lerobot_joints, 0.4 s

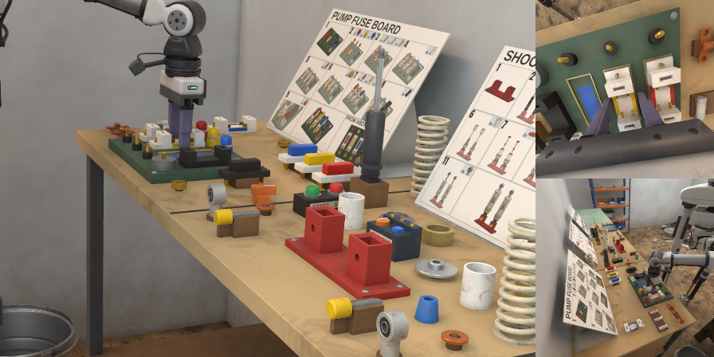R joints -40 108 97 120 77 76 -43, 632 -139 807, -1 1 -100, 57 82 0, 45. Torso joints 527. Base. Camera -728 -1085 1208, 84 46 -28, 50 -87 6
{"j1.pos": -39.9, "j2.pos": 107.6, "j3.pos": 96.7, "j4.pos": 120.3, "j5.pos": 77.3, "j6.pos": 76.3, "j7.pos": -43.3, "grip.pos": 41, "t1.pos": 527.4, "forward.pos": 0.0, "left.pos": 0.0, "turn_left.pos": 0.0}

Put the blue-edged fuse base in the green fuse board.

{"j1.pos": -39.6, "j2.pos": 109.3, "j3.pos": 93.3, "j4.pos": 114.2, "j5.pos": 73.1, "j6.pos": 80.0, "j7.pos": -37.9, "grip.pos": 45, "t1.pos": 527.4, "forward.pos": 0.0, "left.pos": 0.0, "turn_left.pos": 0.0}
